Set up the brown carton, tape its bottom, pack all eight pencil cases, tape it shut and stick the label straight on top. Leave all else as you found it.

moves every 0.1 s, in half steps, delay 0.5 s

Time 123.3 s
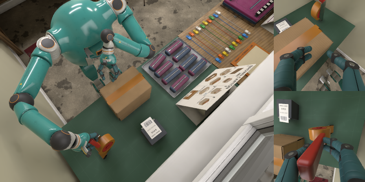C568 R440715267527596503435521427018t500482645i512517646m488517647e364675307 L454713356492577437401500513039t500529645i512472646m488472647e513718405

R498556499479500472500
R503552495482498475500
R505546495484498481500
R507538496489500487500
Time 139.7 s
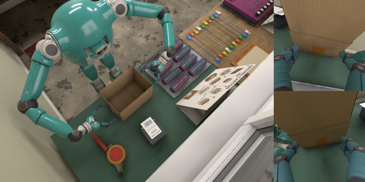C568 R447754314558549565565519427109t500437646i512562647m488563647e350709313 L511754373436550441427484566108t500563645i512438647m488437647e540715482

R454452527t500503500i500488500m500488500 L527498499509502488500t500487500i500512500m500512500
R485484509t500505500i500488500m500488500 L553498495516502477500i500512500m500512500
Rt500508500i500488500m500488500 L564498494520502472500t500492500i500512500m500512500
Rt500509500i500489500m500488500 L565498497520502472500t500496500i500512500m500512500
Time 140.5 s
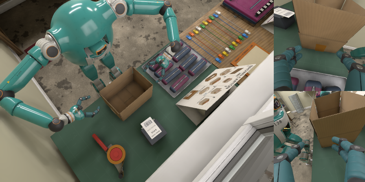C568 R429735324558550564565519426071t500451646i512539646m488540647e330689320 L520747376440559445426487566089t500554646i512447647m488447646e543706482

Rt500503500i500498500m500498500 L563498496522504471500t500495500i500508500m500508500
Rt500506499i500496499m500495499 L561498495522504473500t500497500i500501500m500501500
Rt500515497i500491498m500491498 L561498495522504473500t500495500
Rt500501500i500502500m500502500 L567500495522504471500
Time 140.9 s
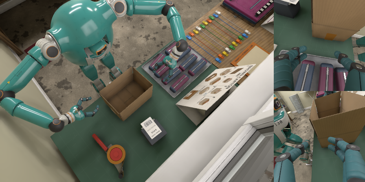C568 R429735324558550564565519426051t500463646i512530647m488531647e330689320 L534747376453577457426492567072t500549646i512459647m488459646e546699474

L591500493531506461500
Rm500506501 L608500491539508454500
R500500500i500503501 L572498492527506468500
L525500498
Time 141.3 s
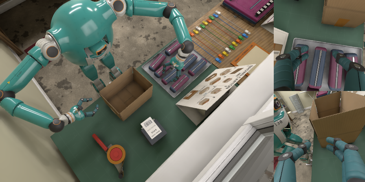C568 R429735324558550564565519426039t500470645i512526646m488526646e330690320 L549747376469591473427496568062t500543646i512463647m488463647e547695464

hold
hold
hold
R501500496 L501500498 B500501499
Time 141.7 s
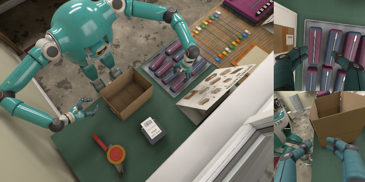C568 R429735324558550564565519426038t500472645i512527646m488527646e330690320 L568747375494600495430499571062t500540646i512461647m488461646e546691448

R502500494 L501500498 B499502499
R502500492500498500500 L499500496500498500500 B497504498
R503500488 L499500496 B496505496
R502500486500498500500 L499500496500498500500 B495507495
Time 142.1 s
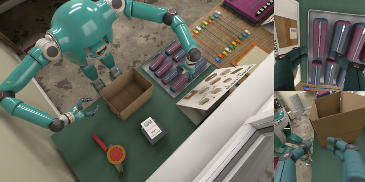C568 R429735324558550564565519426040t500471645i512528647m488528646e330689320 L571747375500600500431500572062t500540646i512461647m488461646e546690445

R503500482500498500500 L500500494 B495508494
R505500481500498500500 L500500492500498500500 B494509494
R506500477500498500500 L500500492500496500500 B493510493
R506500477500496500500 L498500491 B492512492
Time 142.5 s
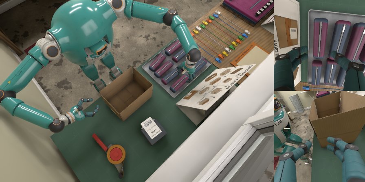C568 R429735324558550564565519427040t500471645i512528647m488528646e331690320 L572747375500600500430500572062t500540646i512461647m488461646e546690445

R506500477500496500500 L500500492500496500500 B492512492
R507498475500496500500 L500500492 B491513492
R506500470 L499500489500496500500 B491513491
R506502470500496500500 L499500489 B491513490
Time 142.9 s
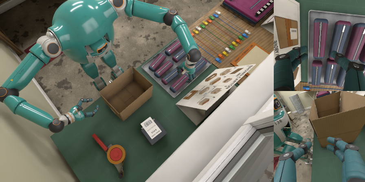C568 R429735324558550564565519426040t500471645i512528647m488528646e332693324 L572747374500600500431500572062t500540646i512461647m488461646e547690445

R507500473 L501500490500496500500 B491513491
R507500473500496500500e526504488 L501500490500496500500 B491513491
R507500473 L500500492500496500500 B491513491
R507500473498496499500 L499500489 B492513492
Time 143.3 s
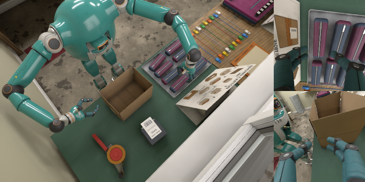C568 R429735324558549565565519427040t500471645i512528647m488528646e336696330 L572747375500600500430500572062t500540646i512461647m488461646e548691446

R504502476 L499502489500498500500 B492512493
R506500477500498500500 L500500492500496500500 B493511493
R503500480 L500500494 B494509493
R505500483500498500500 L500500494500498500500 B494508494
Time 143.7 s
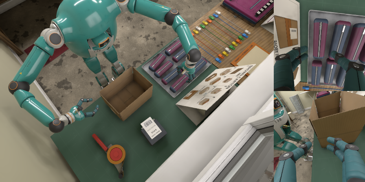C568 R429735324558549565565520427040t500471645i512528647m488528646e340699336 L571747374500600500430500572062t500540646i512461647m488461646e549691446

R502502484499498502500 L500500494 B495507495
R503500488500498500500 L499498496 B496506496
R503500490500498500500 L501500496500498500500 B497504497
R502500494 B498503498
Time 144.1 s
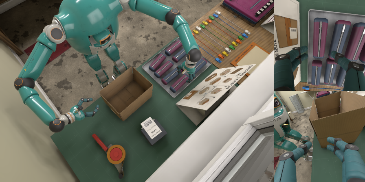C568 R429735324559549564565519426040t500471645i512528647m488528646e345700342 L572747375500600500430500572062t500540646i512461647m488461646e550691447

R499500496 L499500498
hold
hold
hold
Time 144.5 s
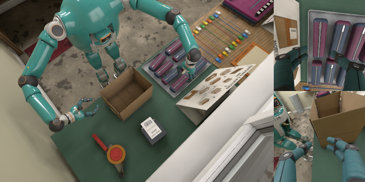C568 R429735324559549564565519426040t500471645i512528647m488528646e348701345 L571747375500600500431500572062t500540646i512461647m488461646e550690447

hold
hold
L497530495500502500500
L496560493500504500500
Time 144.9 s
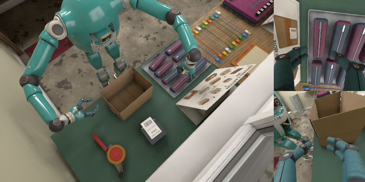C568 R429735324558549564565519426040t500471645i512528647m488528646e349701345 L571747375500600500430500572062t500540646i512461647m488461646e550691447

L497568495
L501554498
L499550498
L498546499
L500528500
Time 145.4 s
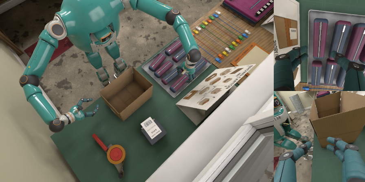C568 R429735324558550564565519426040t500471645i512528647m488528646e349701345 L571749374500600500431500572062t500540646i512461647m488461646e550692446

hold
hold
Lt500496500i500504500m500504500
Lt500489500i500511500m500511500
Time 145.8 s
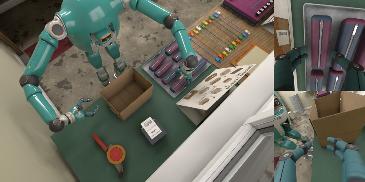C568 R429735324558550564565519426040t500471645i512528647m488528646e349701345 L571762373500600500432499573062t500540646i512461647m488461646e548698445

Lt500492499i500506500m500506500
Lt500498500i500502500m500502500
Lt500493498i500505499m500505499
Lt500482495i500514497m500514497
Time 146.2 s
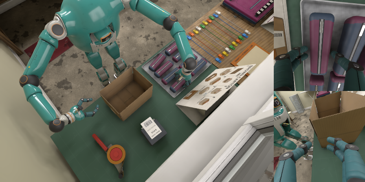C568 R429735324558550564565519426040t500471645i512528647m488528646e349701345 L571766373500600500432500573062t500540646i512461647m488461646e548700444

Lt500471490i500523494m500522494
Lt500470489i500524493m500524493
Lt500471490
L499500502t500473491i500522494m500522494
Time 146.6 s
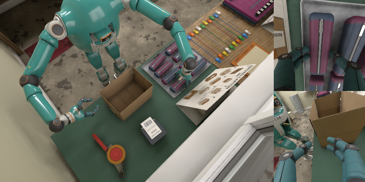C568 R429735324558550564565519426040t500471645i512528647m488528646e349701345 L571766373500600500432500573050t500534646i512467647m488467647e548700444

Lt500474491
Lt500475492i500521494m500521495
L498500499i500521495
hold
Lt500476493i500520495m500520495
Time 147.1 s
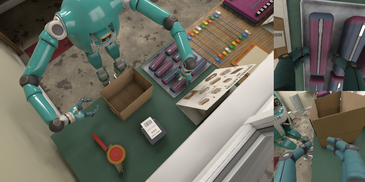C568 R429735324558549564565519426040t500471645i512528647m488528646e349701345 L571766373500600500432500573045t500531645i512468646m488468646e548700444

hold
hold
L500452500
L496402499498502499500
L478374496493510496500e521440524
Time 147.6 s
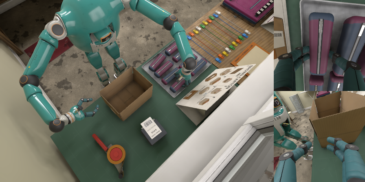C568 R429735324558549564565519426040t500471645i512528647m488528646e349701345 L570766374500600500432500573046t500531645i512468646m488468646e548700445

L456376495487520493500e522442533
L434370491482528491500e521446539
L417372486478536490500
L406384479479538492500
L396404470483540495500
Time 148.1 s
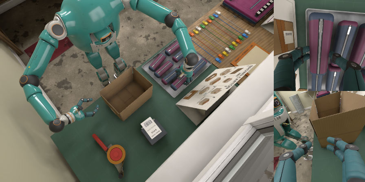C568 R429735324558549564565519426040t500471645i512528647m488528646e349701345 L570752373500600499433501574046t500532645i512469646m488468646e550695446

L383438459490540499500
L369466449497540503500
L360484442500540506500e456492422
L357494437502540507500e445492417
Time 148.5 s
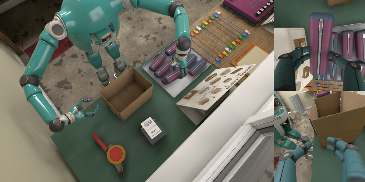C568 R429735324558549564565519426040t500471645i512528647m488528646e349701345 L555724370506598483452518586046t500532645i512469646m488468646e554684453

L355500437502542507500
L353502436502542507500
L355504437503542505500
L365514439501544504500
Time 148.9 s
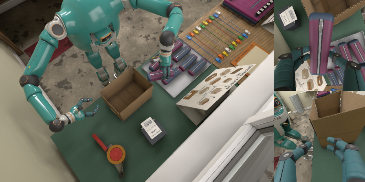C568 R429735324558550564565519426040t500471645i512528647m488528646e349701345 L528712361500597476480523595046t500532645i512469646m488468646e550680445

L397546450494554500500
L430580461486562496500
L456612470483566495500e482560491
L472628474478560498500e496572501
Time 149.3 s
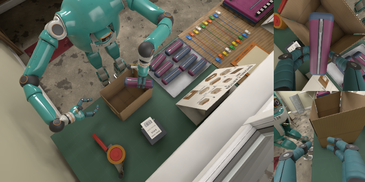C568 R429735324558550564565519426040t500471645i512528647m488528646e349701345 L496712347488597480509521597046t500532645i512469646m488468646e536679426

L474634472473540509500e505588514
L472628472475518518500e505596522
L480610480481504516500e497580518
L487590486
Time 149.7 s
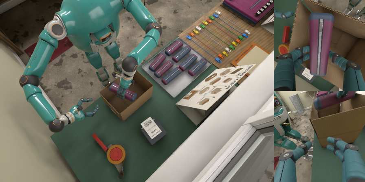C568 R429735324558550564565519426040t500471645i512528647m488528646e349701345 L475725337481597482548525584046t500532645i512469646m488468646e520683413

L487556486
L483534485499500502500t500482496i500515497m500515497
L489512489t500494499i500505499m500505499
L497502497t500501500i500499500m500499500
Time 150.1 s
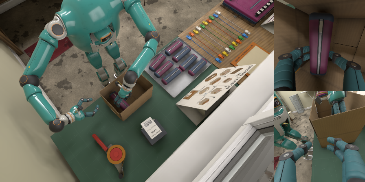C568 R429735324558550564565519426040t500471645i512528647m488528646e349701345 L469753331469591472565542564046t500532645i512469646m488469646e519701415

L504498501t500502500i500498500m500498500
L503498503t500502500i500497500m500497500
Lt500502500i500497500m500497500
hold
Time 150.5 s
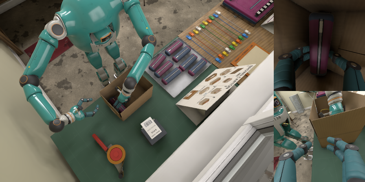C568 R429735324558550564565519426040t500471645i512528647m488528646e349701345 L465763328466589470564545562046t500532645i512469646m488468646e514709415

hold
Lt500501500i500499500
L502494501t500501500
L505466503t500501500
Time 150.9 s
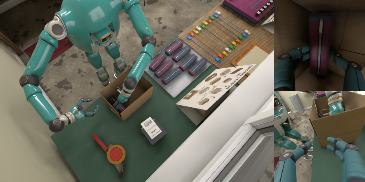C568 R429735324558549564565519426040t500471645i512528647m488528646e349701345 L465763328466589470564545562052t500535645i512466647m488466646e514709415

L511432511501500498500t500501500
L525400523509500488500
L538382535522496479500
L545378543526484480500e515404490
L548384546526466488500
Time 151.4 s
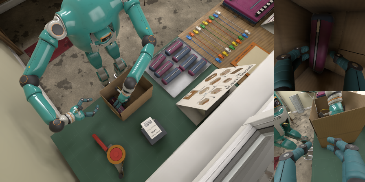C568 R429735324558549564565519426040t500471645i512528647m488528646e349701345 L466763328466589470564545562055t500536645i512464646m488464646e514709415

L551392549520448501500
L557404552516434508500
L575432559511434507500
L594458566503442503500
